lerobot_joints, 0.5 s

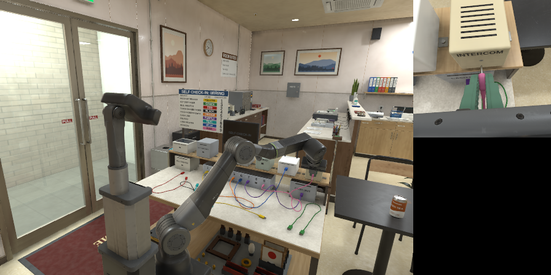R joints 36 49 32 25 67 -40, 707 -429 188, 64 2 -77, 2 -100 0, 10. Torso joints 331. Base. Camera -555 -516 656, 83 50 -24, 51 -86 2
{"j1.pos": 35.5, "j2.pos": 49.0, "j3.pos": 31.9, "j4.pos": 24.8, "j5.pos": 67.3, "j6.pos": -39.8, "grip.pos": 9, "t1.pos": 330.9, "forward.pos": 0.0, "left.pos": 0.0, "turn_left.pos": 0.0}

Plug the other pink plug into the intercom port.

{"j1.pos": 34.3, "j2.pos": 52.1, "j3.pos": 26.7, "j4.pos": 23.8, "j5.pos": 68.7, "j6.pos": -37.7, "grip.pos": 0, "t1.pos": 330.9, "forward.pos": 0.0, "left.pos": 0.0, "turn_left.pos": 0.0}
